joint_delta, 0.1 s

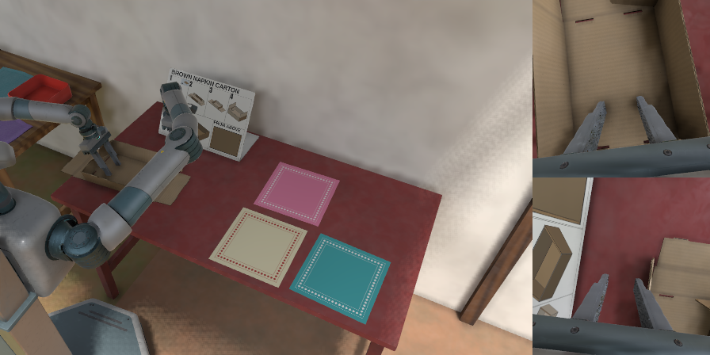R joints 105 19 -108 63 -72 85 -48, 748 -156 885, 0 0 -100, -100 1 0, 46. L joints 97 36 -101 106 102 -63 -24, 581 72 818, 0 -35 -94, -100 1 0, 55. Torso joints 548. Base. Camera -519 -985 2158, 67 23 -70, 34 -94 2

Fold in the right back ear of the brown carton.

R470506492518481467511511 L495498497499495504499500 B500500500
